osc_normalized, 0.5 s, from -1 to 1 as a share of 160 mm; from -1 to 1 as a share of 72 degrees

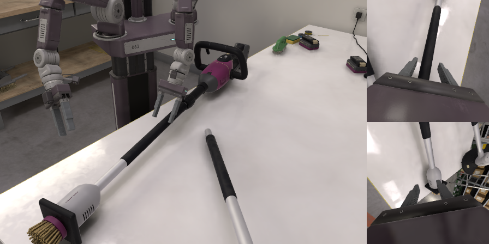R 458 -521 1036, 71 -6 -71, 67 37 64, 53. L 420 -131 943, 23 -51 -83, -86 -50 7, 64. Camera 1490 -708 1704, -71 45 -54, 53 85 1

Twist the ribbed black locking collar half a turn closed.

[0.000, 0.000, 0.000, 0.000, 0.000, 0.000, 0.03, 0.078, -0.173, -0.268, 0.000, 0.000, 0.000, -0.16]
